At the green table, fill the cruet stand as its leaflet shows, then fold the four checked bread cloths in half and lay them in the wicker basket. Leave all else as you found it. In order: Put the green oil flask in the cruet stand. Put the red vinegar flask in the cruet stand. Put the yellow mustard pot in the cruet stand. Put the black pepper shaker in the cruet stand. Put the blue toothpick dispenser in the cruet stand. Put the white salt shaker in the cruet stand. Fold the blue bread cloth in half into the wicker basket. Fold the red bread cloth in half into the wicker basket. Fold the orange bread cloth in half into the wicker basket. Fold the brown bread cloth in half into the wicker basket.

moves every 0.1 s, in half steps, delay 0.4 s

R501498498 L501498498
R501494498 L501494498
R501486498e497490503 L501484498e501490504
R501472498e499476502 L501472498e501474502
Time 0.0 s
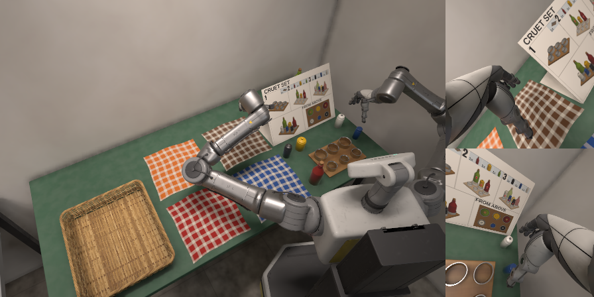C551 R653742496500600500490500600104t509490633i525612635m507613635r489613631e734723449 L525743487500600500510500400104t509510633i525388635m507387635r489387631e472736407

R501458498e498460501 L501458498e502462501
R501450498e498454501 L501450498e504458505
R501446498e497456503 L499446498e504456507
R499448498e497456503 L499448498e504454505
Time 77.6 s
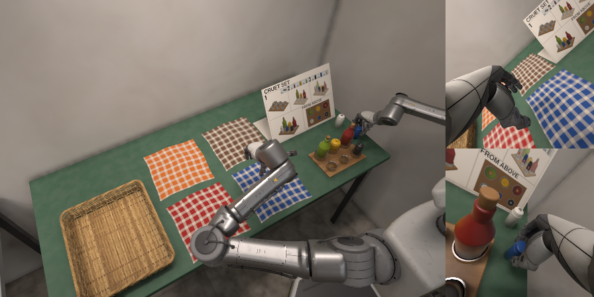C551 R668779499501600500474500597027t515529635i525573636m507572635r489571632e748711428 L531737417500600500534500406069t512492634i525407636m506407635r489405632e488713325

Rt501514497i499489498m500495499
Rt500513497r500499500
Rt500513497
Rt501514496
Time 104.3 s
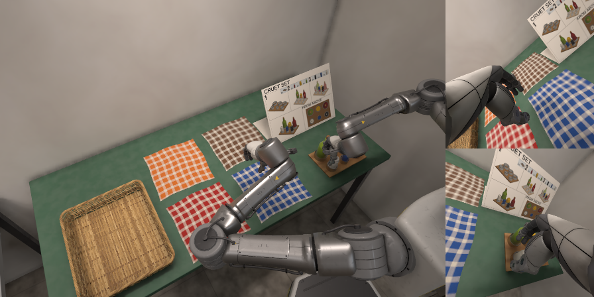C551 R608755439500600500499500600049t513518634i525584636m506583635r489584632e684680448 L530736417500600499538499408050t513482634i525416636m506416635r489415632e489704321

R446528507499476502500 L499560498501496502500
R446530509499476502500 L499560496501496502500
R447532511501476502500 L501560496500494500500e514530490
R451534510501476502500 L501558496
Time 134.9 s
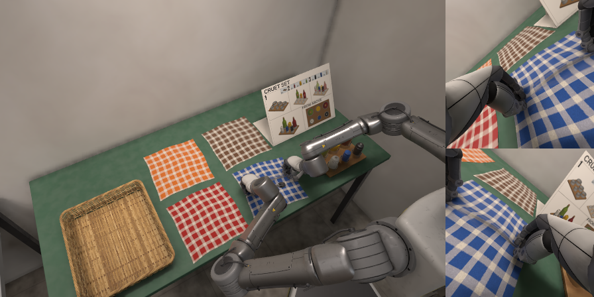C551 R573789438499600500457499590005t518544633i525567635m507564635r489562632e658698440 L527789417499600501543501410005t517459634i524438635m506437635r489443631e504736311

Rt500502499i500497499r500497500
R503506495501500502500t501508498i499496499m500496499r500496500
R503506495502500501500t501513496i499494498m500494498
Rt501516495i499493498 Lt499503501
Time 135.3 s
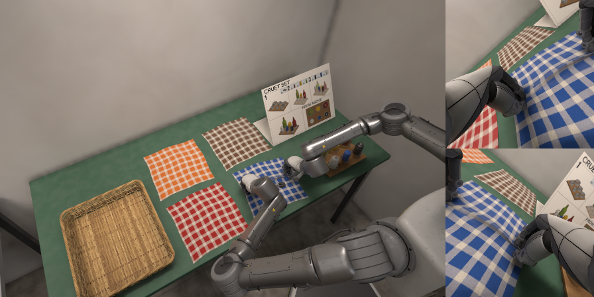C551 R573788437499600502457498590010t517539634i525565636m507565636r489564632e658698440 L527789417499600501543501410005t517459634i524438635m506437635r489443631e504736311

R503506495502500501500t501512495i499494497m499494498
Rt501512496r500499500
R505506495t501511496i499493498
Rt500510496
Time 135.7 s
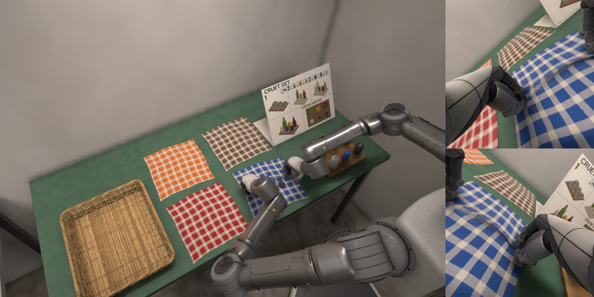C551 R573789437498600503457496590001t518545633i524562635m507563635r489560632e658698440 L527789417499600501543501410005t517459634i524438635m506437635r489443631e504736311

Rt500510496
Rt500510496r499499500
Rt500511496
Rt500511496
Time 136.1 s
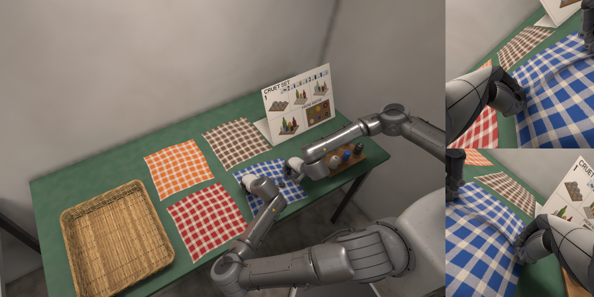C551 R573789437497600505457495590000t518547632i524563635m506562635r489559632e658699440 L527789417500600501543501410005t517459634i524438635m506437635r489443631e504736311

Rt501511495i499492497
Rt501511495m500495498
Rt501511495 L502498499500500500500
Rt501511496 L503498497
Rt501511496 L503498495498500501500t500501500
Rt501511496 L503494495r500501500
Rt501511496 L504490499t500501500
Rt500511496 L502490501t499504501i501497501m501497501r500496501
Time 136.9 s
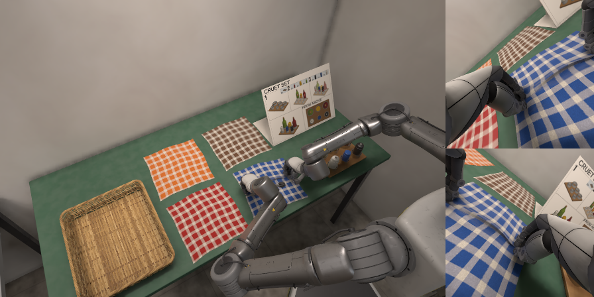C551 R573789437497600505457495590000t518547632i524562635m506561634r488558632e658699440 L527788417500600501543501410006t517460634i524439635m506437635r489443631e504736311

Rt500511496 L501494502498500499500t498511501i501489501m501490501r500490500
Rt500511496 L501498502t498515500i500484500m500485500r500479501
Rt500511496 L501498504498500499500t498513500i500486500m500487500r500483500
Rt500511496 L501498504498500499500t499508499r500487500
